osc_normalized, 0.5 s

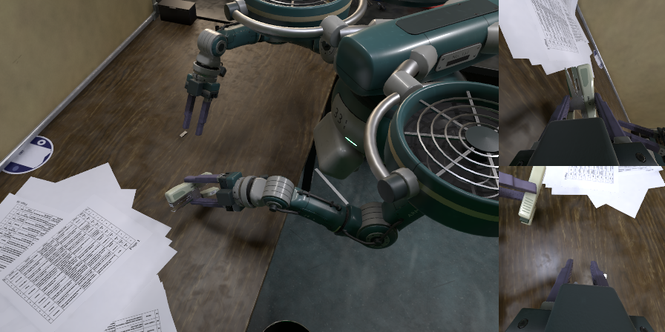R 371 -324 89, 41 22 -89, 49 -87 1, 34. L 443 -131 77, 62 -68 -40, -2 -53 85, 46. Camera 576 462 834, -28 -60 -75, -90 43 0

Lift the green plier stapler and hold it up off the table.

[-0.017, 0.314, 0.153, -0.098, 0.183, 0.002, 0.16, -0.013, -0.242, 0.004, -0.530, -0.144, 0.133, 0.09]
